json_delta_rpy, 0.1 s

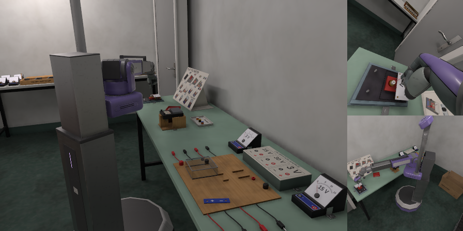R 705 503 114, 0 0 -100, 76 66 0, 0, tips 22 45 80, 18 50 119, 6 37 88, -9 31 78, -20 32 71. Base. Camera -777 -1274 606, 67 68 -31, 71 -71 -4

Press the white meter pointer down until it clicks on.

{"arm": {"position": {"x": -0.2, "y": 0.2, "z": -7.4}}}
